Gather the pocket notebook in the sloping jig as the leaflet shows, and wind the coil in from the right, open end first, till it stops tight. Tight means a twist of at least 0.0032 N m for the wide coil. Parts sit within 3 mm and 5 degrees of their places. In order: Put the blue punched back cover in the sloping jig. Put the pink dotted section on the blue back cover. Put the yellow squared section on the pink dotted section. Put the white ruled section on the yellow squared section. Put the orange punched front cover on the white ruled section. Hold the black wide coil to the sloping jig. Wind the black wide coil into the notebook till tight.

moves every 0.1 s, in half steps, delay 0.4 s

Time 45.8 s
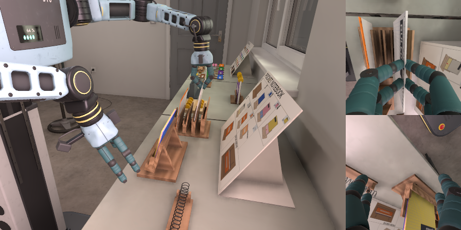C523 R467582366530593522442500581112t519434631i519566631m481566631r481434631e416508290 L532556465506600498598493479000t519506630i519495629m481495630r481506630e467488509

L430458396502500501500
L420482386501500498500
L417496383e520482462
L416502382500500497500
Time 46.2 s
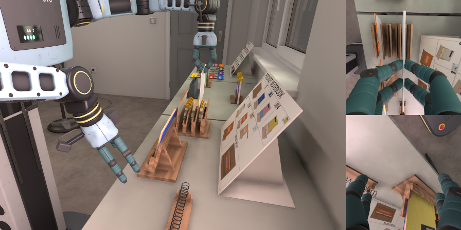C523 R467582366530593522442500581112t519434631i519566631m481566631r481434631e416508290 L530540459501600499598499479000t519506629i519495629m481495630r481506630e469483506

L416504382
L414504381
L416510382500502500500
L416520385501502498500
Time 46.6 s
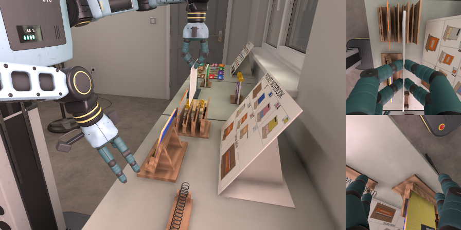C523 R467582366530593522442500581112t519434631i519566631m481566631r481434631e416508290 L518535442502600501598498479000t519506629i519495629m481495630r481506630e471480502

L427544399504500498500
L445572422507500501500e527514416
L463588447510500503500e523524428
L480586468510500503500e517528444
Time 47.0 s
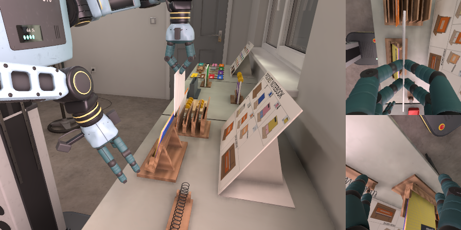C523 R467582366530593522442500581112t519434631i519566631m481566631r481434631e416508290 L505536422503600501598497479000t519506629i519495629m481495630r481506630e475477493

L487564484e512524460
L494536492
hold
L497502500500500500500
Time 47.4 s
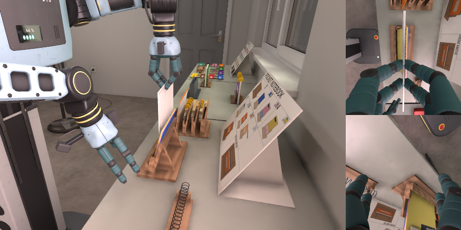C523 R467582366530593522442500582112t519434631i519566631m481566631r481434631e416508290 L496546408503600505598498478000t519506629i519495629m481495630r481506630e480478479

hold
hold
L495520503499500504500
L492540504498500506500
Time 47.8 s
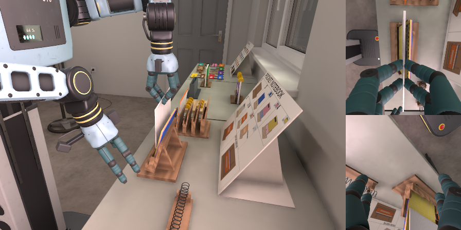C523 R467582366530593522442500581112t519434631i519566631m481566631r481434631e416508290 L494554406502600508598500478000t519506629i519495629m481495630r481506630e481481475

L491550505498500506500
L492546504
L493532496
L492520491
